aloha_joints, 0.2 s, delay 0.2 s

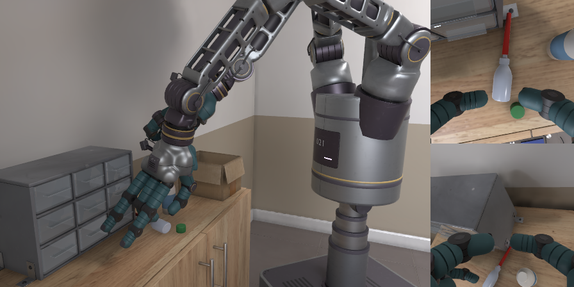R joints -58 69 -45 105 -124 18 -72, 861 42 243, 78 -16 -60, -43 -83 -34, 22, tips 0 -27 208, 37 162 209, 0 24 211, -37 164 207. L joints -4 66 -21 73 21 35 11, 860 186 46, 14 -22 -97, -84 -55 0, 45, tips 0 40 214, 37 -159 211, 0 -34 210, -37 -159 212. Torso joints 192. Camera 1031 1057 442, -35 -91 -21, -94 35 0
[-0.068, 1.144, -0.365, 1.275, 0.372, 0.618, 0.197, 0.23, 0.000, 0.040, 0.214, 0.037, -0.159, 0.211, 0.000, -0.034, 0.210, -0.037, -0.159, 0.212, -1.016, 1.208, -0.781, 1.827, -2.172, 0.307, -1.263, 0.11, 0.000, -0.027, 0.208, 0.037, 0.162, 0.209, 0.000, 0.024, 0.211, -0.037, 0.164, 0.207, 0.192]

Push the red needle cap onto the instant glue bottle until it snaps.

[-0.085, 1.175, -0.376, 1.225, 0.300, 0.662, 0.278, 0.23, 0.000, 0.039, 0.207, 0.037, -0.166, 0.205, 0.000, -0.036, 0.210, -0.037, -0.164, 0.206, -1.013, 1.211, -0.777, 1.826, -2.174, 0.311, -1.260, 0.11, 0.000, -0.027, 0.208, 0.037, 0.165, 0.206, 0.000, 0.024, 0.210, -0.037, 0.164, 0.207, 0.194]
